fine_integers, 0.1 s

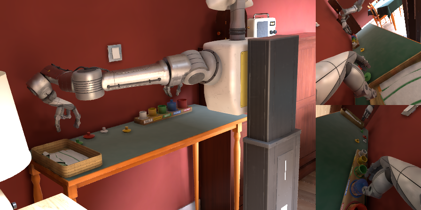R 663 -215 126, 9 -3 -100, 34 94 0, 28, tips 15 28 134, 25 73 135, 7 73 135, -11 43 71. L 581 514 119, 1 0 -100, -3 100 0, 68, tips 11 -7 134, 26 -92 136, 6 -92 135, -11 -43 72. Base. Camera -876 1260 596, 73 -64 -24, -67 -74 -4
66322,-21515,12627,5246,30054,-191,2836,1492,2848,13428,2541,7304,13507,662,7304,13520,-1065,4316,7101,58119,51355,11945,-512,31323,48,6812,1148,-747,13435,2554,-9182,13563,636,-9176,13545,-1059,-4343,7172,0,0,0

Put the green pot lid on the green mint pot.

64208,-22410,13547,5242,30079,-165,2834,1509,2856,13430,2606,7371,13511,660,7291,13516,-1065,4309,7101,59896,48938,11420,-1184,31041,61,5586,1248,-1647,13435,2554,-8782,13563,636,-8676,13545,-1064,-4262,7135,-1,15,5
